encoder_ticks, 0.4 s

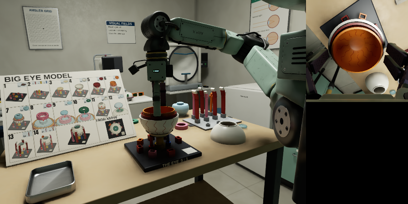R joints 25 116 -66 117 -57 98 30, 499 250 141, 1 0 -100, 94 -35 1, 112. Torso joints 581. Base. Camera -59 412 282, 95 -25 -20, -26 -96 -4
2329,3362,1301,3375,1403,3163,2392,112,581,0,0,2048

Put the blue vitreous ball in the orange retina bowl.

2331,3371,1317,3353,1416,3182,2380,112,581,0,0,2048
